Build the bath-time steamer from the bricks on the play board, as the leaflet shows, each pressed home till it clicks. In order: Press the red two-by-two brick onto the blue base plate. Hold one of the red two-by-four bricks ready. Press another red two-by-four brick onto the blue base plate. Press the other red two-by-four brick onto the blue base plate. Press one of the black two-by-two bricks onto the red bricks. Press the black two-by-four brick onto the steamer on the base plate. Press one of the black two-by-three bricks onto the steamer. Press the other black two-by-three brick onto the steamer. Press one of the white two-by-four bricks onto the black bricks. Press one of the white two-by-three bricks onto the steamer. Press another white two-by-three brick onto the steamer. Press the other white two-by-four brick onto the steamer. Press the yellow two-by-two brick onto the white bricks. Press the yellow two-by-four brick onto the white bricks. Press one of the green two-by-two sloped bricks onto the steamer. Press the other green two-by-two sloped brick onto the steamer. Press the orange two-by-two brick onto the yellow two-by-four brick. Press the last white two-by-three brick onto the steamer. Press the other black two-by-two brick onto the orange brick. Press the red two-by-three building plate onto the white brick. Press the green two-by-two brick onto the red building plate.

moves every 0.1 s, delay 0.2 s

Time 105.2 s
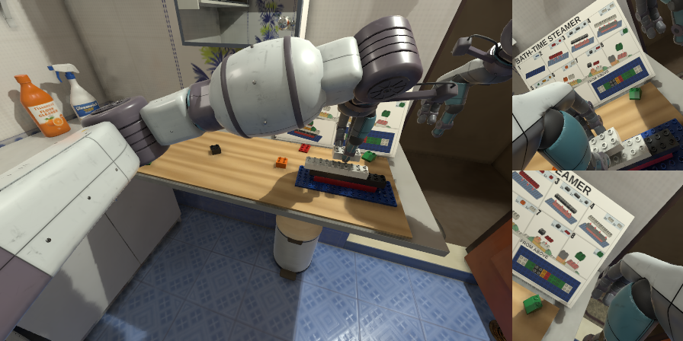C538 R618557375500600500530500595058t521519653i534597654m509597654e657514243 L567570355503600503476504403025t521465653i533420655m509420654e445546338 E511538

L536506488501504499500
L522508493500503499500
L509506497
hold
hold
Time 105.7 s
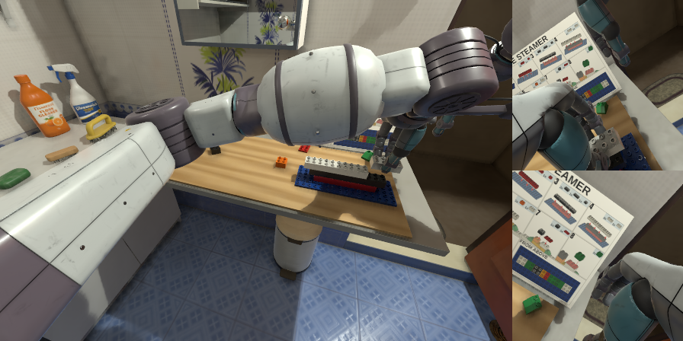C538 R618557374500600500530500595058t521519653i534597654m509597654e657514243 L581573350504600503470504405025t521465653i533420655m509420654e459547338 E511538

hold
hold
hold
L500499499
hold
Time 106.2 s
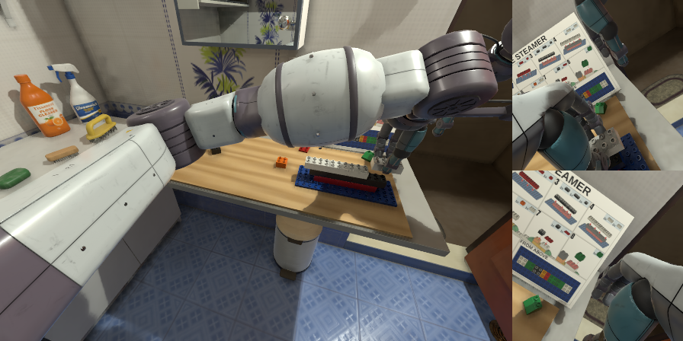C538 R618557374500600500530500595058t521519653i534597654m509597654e657514243 L581573350504600504470505405025t521465653i533420655m509420654e459547338 E511538

L500499499
hold
hold
L499506501500499500500
L499512501
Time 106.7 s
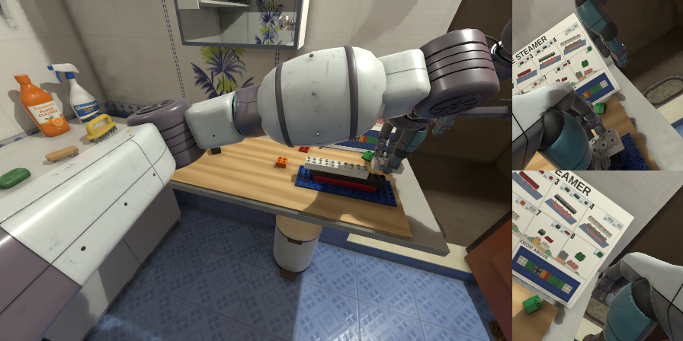C538 R618557374500600500530500595058t521519653i534597654m509597654e657514243 L581572349504600504470505405025t521465653i533420655m509420654e459547338 E511538

L499514501
L499513500
L499511500
L499508500e498501500
L499504499
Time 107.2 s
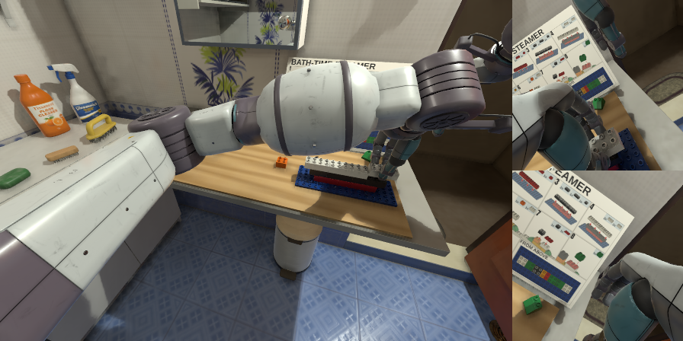C538 R618557374500600500530500595058t521519653i534597654m509597654e657514243 L580579350504600504471505404025t521465653i533420655m509420654e458551337 E511538

L499502498
L499502498
L499502498
L499506500
L500510501
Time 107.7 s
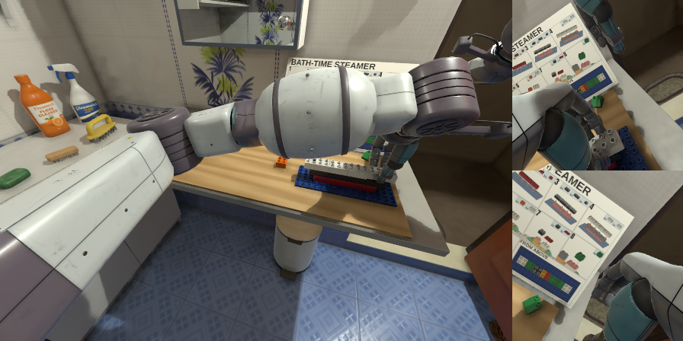C538 R618557374500600500530500595058t521519653i534597654m509597654e657514243 L580580349505600504471505404025t521465653i533420655m509419654e457551337 E511538

L500514501
L500518501
hold
L500515501
hold
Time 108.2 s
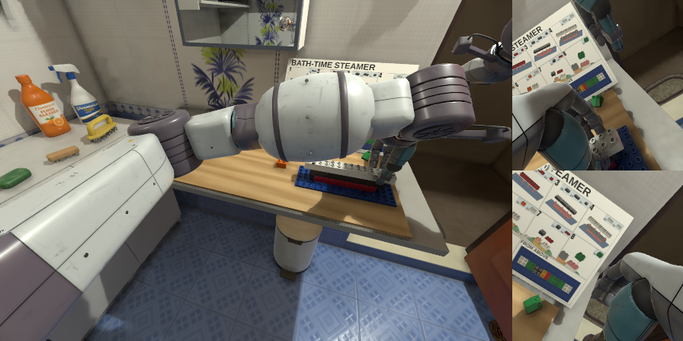C538 R618557375500600500530500595058t521519653i534597654m509597654e657514244 L580581350505600504471506404025t521465653i533420655m509420654e458552338 E511538

hold
L500508501t502482495i499510497m500509497
L500503501t499500500i500501500m500501500
L500501500t500501500i500499500m500499500
L500500500
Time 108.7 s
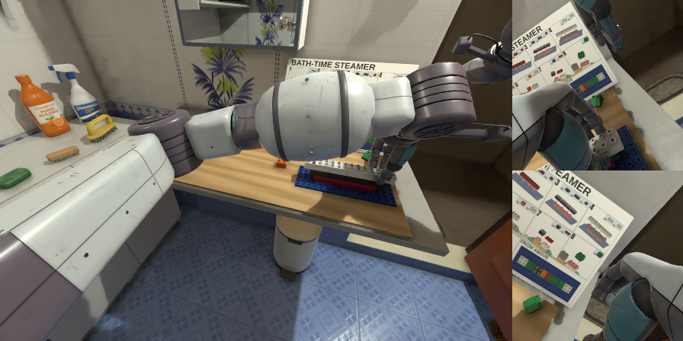C538 R618557374500600500530500595058t521519653i534597654m509597654e657514243 L580581350505600504471505404027t521467653i534420655m509420654e458552337 E511538

Lt500499500i500499500m500499500
L500497500t500500499i500499500m500499500
L500486500t500503500i500495500m500495500e501488501
L499475500t500508500i500490500m500490500
L493473503t500510501i500489500m500489501
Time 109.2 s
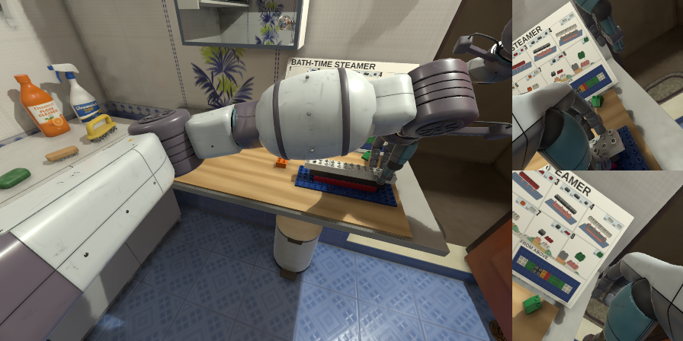C538 R618557374500600500530500595058t521519653i534597654m509597654e657513243 L580576349504600504471505404035t521470653i534416655m509415654e458550337 E511538

L484480507t500510501i500489500m500489501
L470486515500501500500t500506500m500494500
L457490522500503501500e455497502
L449493527499503501500e447498500
L446495527499503500500e444501497
